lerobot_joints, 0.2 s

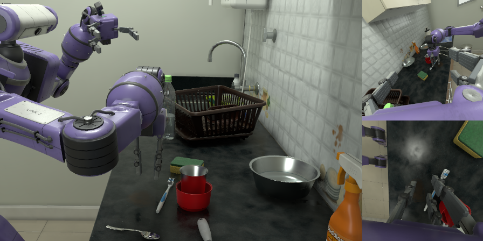R joints 101 62 -53 119 -90 102 -8, 511 -82 70, 0 0 -100, 100 -5 0, 36. L joints 15 72 73 123 -44 75 -25, 396 279 385, 48 -83 -27, -88 -46 -12, 128. Torso joints 330. Camera 548 -1109 505, 5 96 -28, 100 -4 3
{"right_j1.pos": 101.1, "right_j2.pos": 62.1, "right_j3.pos": -53.0, "right_j4.pos": 118.8, "right_j5.pos": -90.1, "right_j6.pos": 101.8, "right_j7.pos": -8.3, "right_grip.pos": 28, "left_j1.pos": 15.0, "left_j2.pos": 72.4, "left_j3.pos": 73.4, "left_j4.pos": 123.2, "left_j5.pos": -44.5, "left_j6.pos": 74.8, "left_j7.pos": -25.1, "left_grip.pos": 100, "t1.pos": 330.0}

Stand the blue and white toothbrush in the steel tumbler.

{"right_j1.pos": 103.5, "right_j2.pos": 62.0, "right_j3.pos": -56.0, "right_j4.pos": 115.9, "right_j5.pos": -89.8, "right_j6.pos": 100.0, "right_j7.pos": -7.9, "right_grip.pos": 28, "left_j1.pos": 15.0, "left_j2.pos": 72.3, "left_j3.pos": 73.3, "left_j4.pos": 123.1, "left_j5.pos": -44.5, "left_j6.pos": 74.8, "left_j7.pos": -25.2, "left_grip.pos": 100, "t1.pos": 330.2}
